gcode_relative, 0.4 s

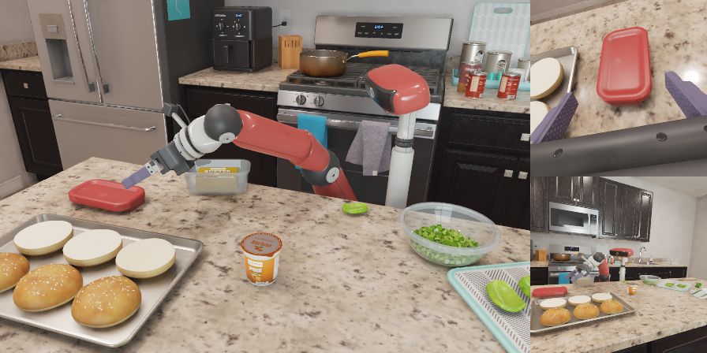R 460 500 997, 82 19 -54, 18 -98 -7, 110. Camera -106 1186 1369, 34 -85 -41, -93 -37 0

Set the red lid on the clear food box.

G91 G1 X5.8 Y7.4 Z-7.8 A-3.3 B-2.8 C0.8 S109.7
